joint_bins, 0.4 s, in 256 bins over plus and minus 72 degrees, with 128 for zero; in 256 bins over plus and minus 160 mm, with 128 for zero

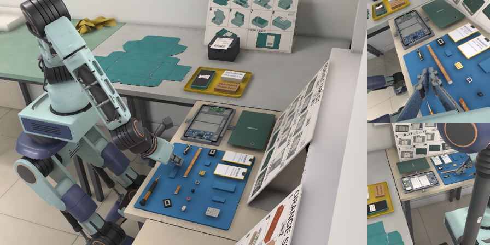R joints 52 40 22 114 32 47 -135, 440 -69 814, 14 62 -77, 97 -22 0, 3. Torso joints 283. Base. Camera 889 -959 1642, -35 75 -57, 93 37 -8

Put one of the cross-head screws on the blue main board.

128 127 128 128 128 129 128 8 128 128 128 128
